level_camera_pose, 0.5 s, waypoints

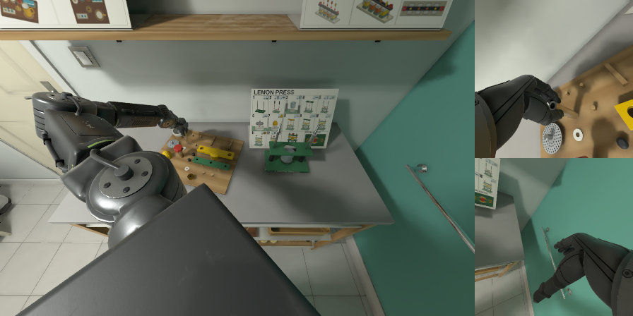R 501 253 67, 0 100 0, 74 0 67, 81, tips 13 -10 103, 18 89 104, 3 90 105, -11 90 102, -24 88 86. L -274 564 603, 0 100 0, -4 0 -100, 11, tips 13 -28 104, 19 -50 105, 5 -53 105, -8 -34 51, -18 -33 46. Base. Head 48 52. Camera 659, 0 79 61, 100 0 0
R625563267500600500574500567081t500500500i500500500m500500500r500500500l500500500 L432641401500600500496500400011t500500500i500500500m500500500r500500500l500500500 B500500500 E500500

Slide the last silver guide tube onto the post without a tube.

L448622396500600500487500401000t500489497i500504499m500506498r500499497l500499497
